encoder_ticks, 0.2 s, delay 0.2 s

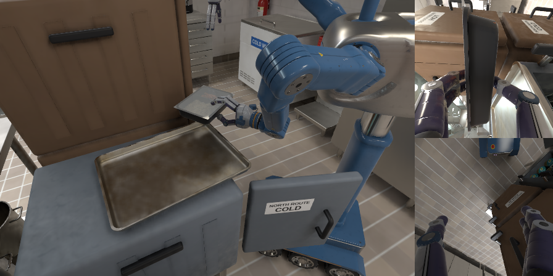R joints 134 0 39 0 -93 -90, 668 -224 1210, 1 0 -100, 0 100 0, 126, tips 0 -75 146, 12 74 147, -12 74 147. L joints 125 50 142 -49 85 -37, 508 242 1013, 97 -23 -4, -4 0 -100, 34, tips 0 20 145, 12 -31 146, -12 -31 147. Torso joints 736. Camera 273 940 1466, 29 -72 -63, -94 -34 -4
3572,2048,2494,2047,992,1024,126,0,-75,146,12,74,147,-12,74,147,3469,2617,3663,1493,3013,1629,34,0,20,145,12,-31,146,-12,-31,147,736

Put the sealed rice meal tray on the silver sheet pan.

3575,2049,2498,2047,994,1024,126,0,-75,146,12,74,147,-12,74,147,3508,2476,3663,1783,3125,1746,19,0,-7,133,12,-8,139,-12,-6,139,737
